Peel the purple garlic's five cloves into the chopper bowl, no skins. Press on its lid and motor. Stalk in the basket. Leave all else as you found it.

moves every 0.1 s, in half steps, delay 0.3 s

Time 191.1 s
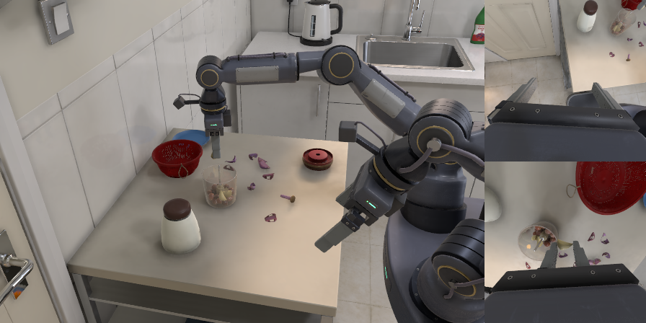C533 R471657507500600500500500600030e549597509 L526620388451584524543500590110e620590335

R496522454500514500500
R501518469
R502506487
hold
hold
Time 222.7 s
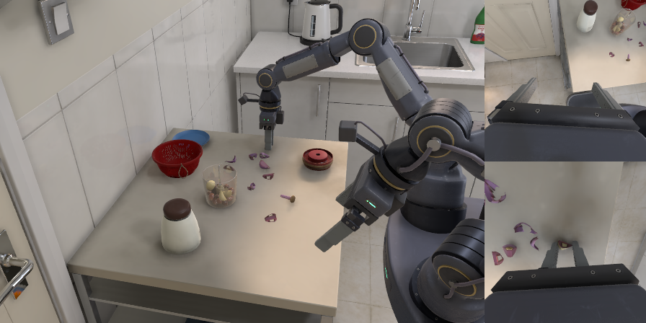C533 R509684560498600490521510597028e576590540 L526619388451584524543500590110e620590335

R502500498500500500509
hold
hold
R502498500500500500509
R502498500500500500509
R502500500500500500509
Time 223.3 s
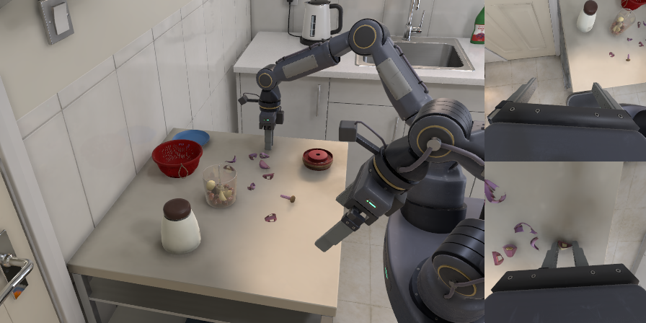C533 R509684560498600490521510597028e575590540 L526619388451584524543500590110e620590335

hold
R502500500500500502509
hold
R502498500500500500500
hold
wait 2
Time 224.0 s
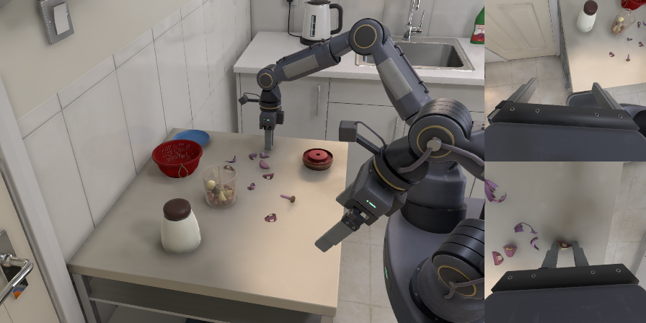C533 R509684560498600490521510597028e576590540 L526619388451584524543500590110e620590335

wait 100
R502500500500500500510
R502500500500500500506
hold
hold
hold
hold
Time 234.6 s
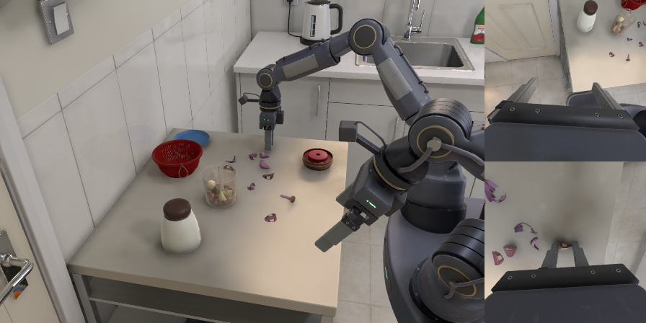C533 R509684560498600490521510597028e576590540 L526619388451584524543500590110e620590335

R502498500500496500500
R504498499500488500500
R504498499500482500500
R504498499500480500500
R504498499500484500500
hold
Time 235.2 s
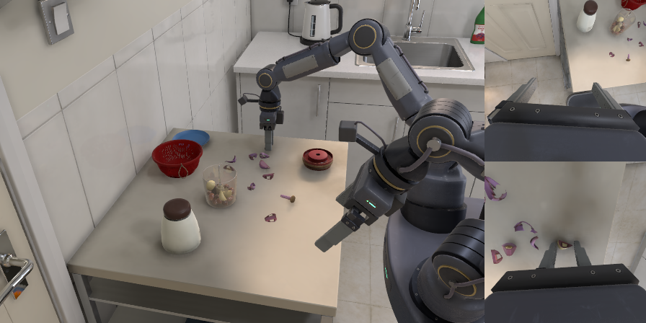C533 R510684560499600490515510598034e576591540 L526620388451584524543500590110e620590335

R502498500
hold
R502498500500500502497
R502498500500500502496
R502498500500500500500
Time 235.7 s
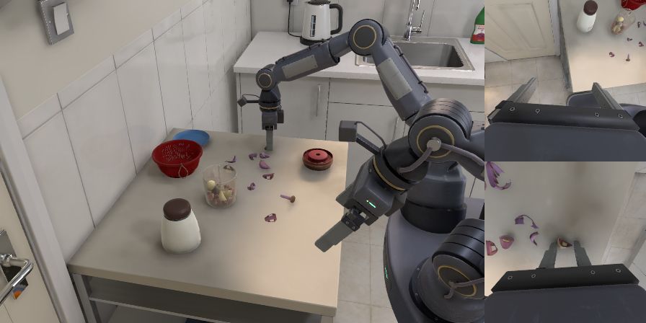C533 R510684560500600490506510599034e576591541 L526619388451584524543500590110e620590335

hold
R502500500500500500497
hold
hold
hold
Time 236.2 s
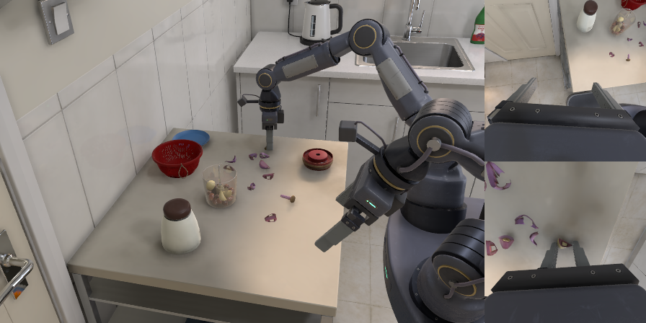C533 R510684560500600490506510599028e576591541 L526620388451584524543500590110e620590335

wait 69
R502498498500500500497
hold
hold
hold
hold
hold
hold
hold
hold
hold
hold
hold
hold
hold
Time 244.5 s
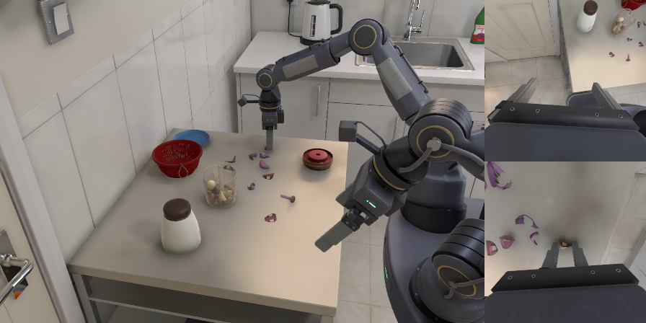C533 R510684560500600490506510599027e576591541 L526619388451584524543500590110e620590335

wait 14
R502498500500500500494
hold
hold
hold
hold
R502500500500500500494
hold
hold
R502490500500500500509
R502480500
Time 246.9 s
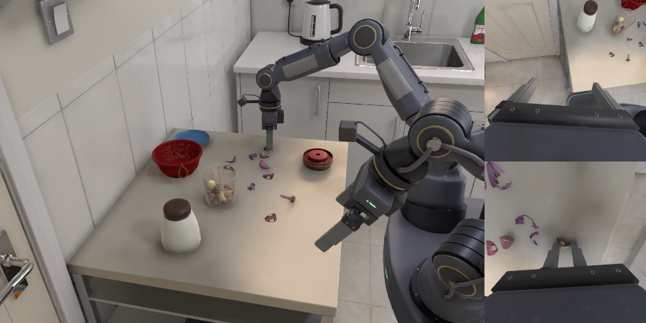C533 R510684560500600490506510599024e576591541 L526619388451584524543500590110e620590335

R502470500
R502468500
R502476500
R502490500500500500509
hold
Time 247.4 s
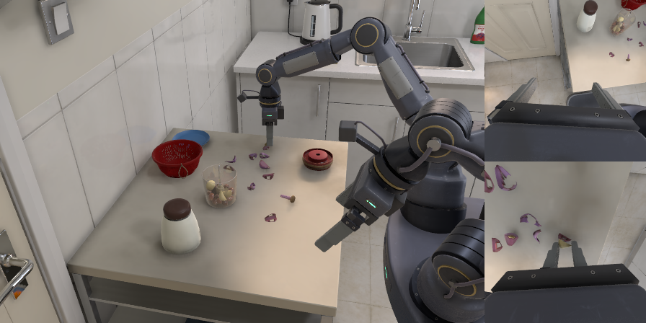C533 R510679560500600490506510599024e577590540 L526619388451584524543500590110e620590335

R502498500
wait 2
R479486463502526502500
R459472426504550499500
R449464407506558499500
R452466409504558499500
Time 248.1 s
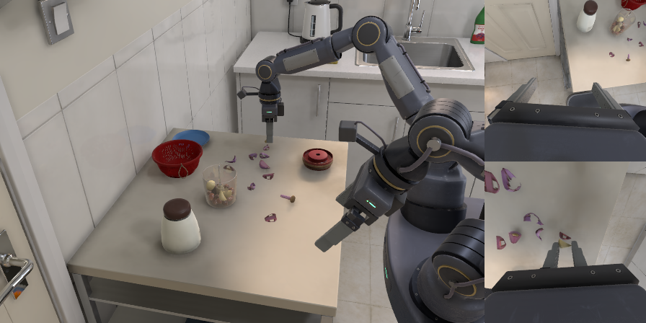C533 R510677560500600490508510599024e577589540 L526619388451584523543500590110e620590335

R452468413502558498500
R452468413502558498500
R450466411504560497500
R453466415504558497500
R450468413502558498500
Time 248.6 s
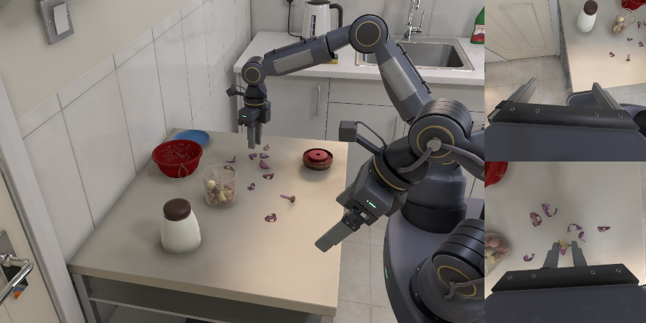C533 R496669536497600495559506581024e571584527 L526620388451584523543500590110e620590335

R452470413502558498500
R453470415502558498500
R455476418502554498500
R461496430500536498500
R470514444
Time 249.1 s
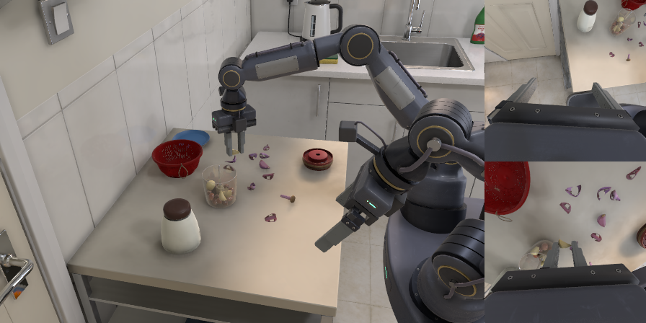C533 R482660511499600499593501538024e561585511 L526620388451584523543500590110e620590335

R484516468500502500500
R496506489
hold
hold
hold
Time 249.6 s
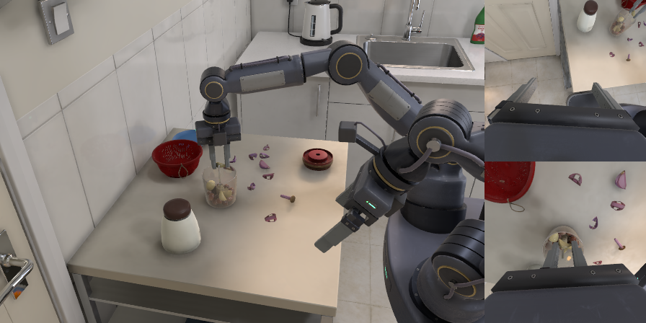C533 R474660496500600500599500517024e551592499 L526620388451584524543500590110e620590335

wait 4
R502498502
hold
hold
R502498502500502500512
hold
R502500502500500500500
hold
hold
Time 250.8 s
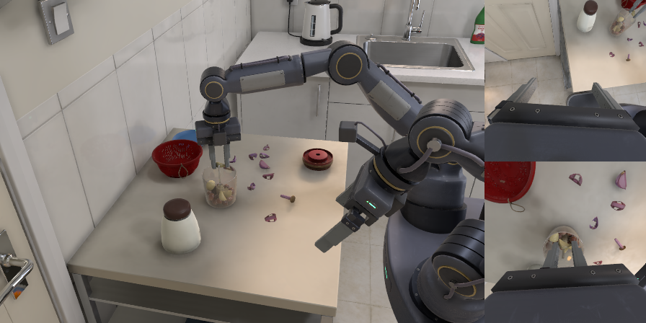C533 R474660497500600500599500516024e551592499 L526620388451584524543500590110e620590335

hold
hold
hold
R509470515500506500476
R517450529500516500500
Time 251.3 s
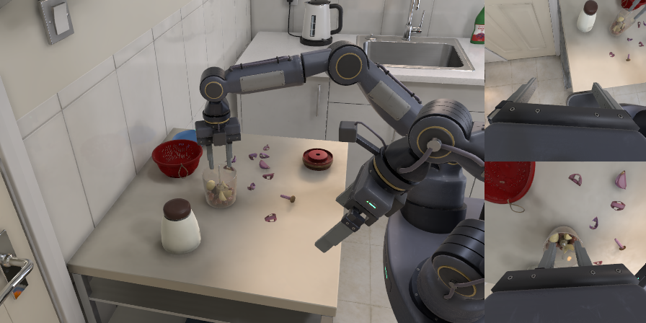C533 R474660497500600500599500516036e551592499 L526620388451584524543500590110e620590335

R539474548500536500500
R560514563500552500500
R567532570500560500500
R567532570500562500500e546466533
R569534569500562500500
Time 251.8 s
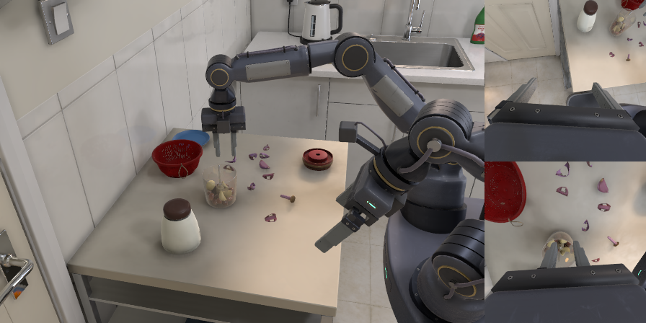C533 R481657506500600500600500492016e558585503 L526620388451584524543500590110e620590335

R567532568500560500500
R567532568500560500500
R559528561500554500500
R539518540500534500500
R517506515500512500500
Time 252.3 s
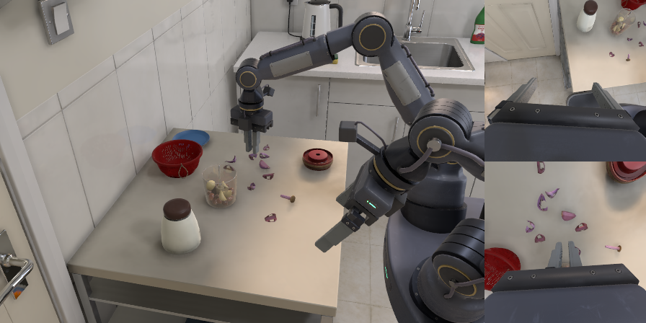C533 R497665523500600500582500443012e568579510 L526620388451584524543500590110e620590335

hold
hold
hold
hold
hold
R502498498
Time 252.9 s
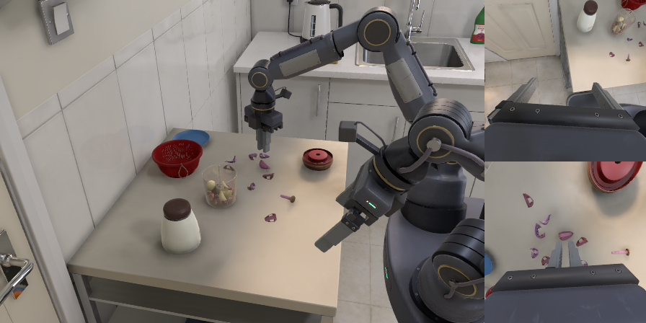C533 R504669530500600500568500427012e572576512 L526620388451584524543500590110e620590335

hold
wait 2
R509522503
R513542504
R513544504
R507534503
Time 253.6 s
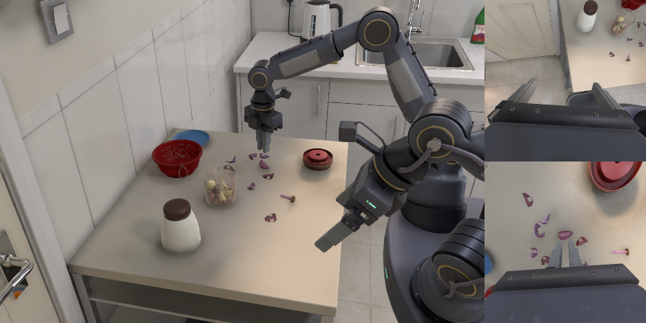C533 R504669530500600500568500427012e572576512 L526620388451584524543500590110e620590335

R503524504
R501514504
R499508504
R497508505
R498508502
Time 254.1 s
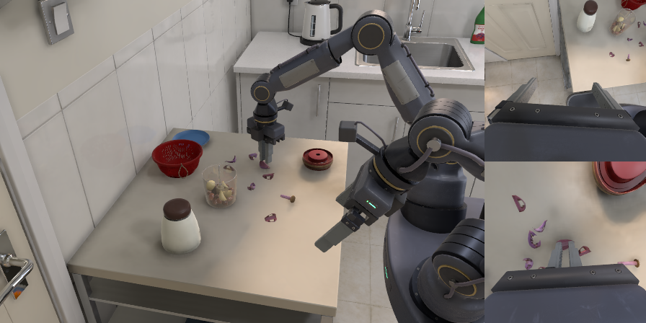C533 R505679531500600500568499427012e569578513 L526620388451584524543500590110e620590335

R500510502
R502514502
R502518502
R502518502
hold
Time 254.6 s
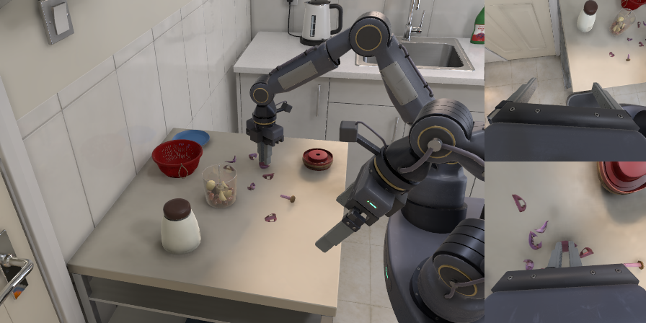C533 R505680532500600500568500427012e568580513 L526619388451584524543500590110e620590335

hold
R502508502
R502500502
R509498507
R515500514
R519502517
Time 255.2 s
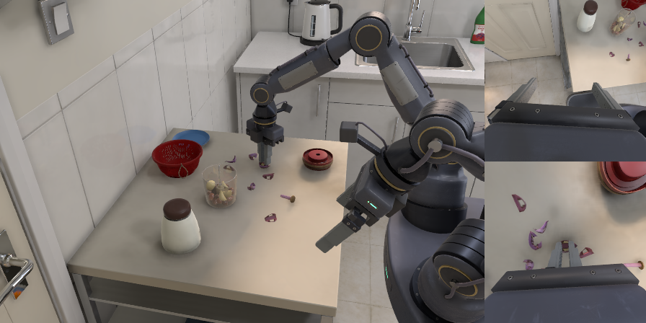C533 R505680532500600499568500427012e568580513 L526620388451584524543500590110e620590335

R522504519
R524506520
R524506520502500498533
R517494513
R507478507
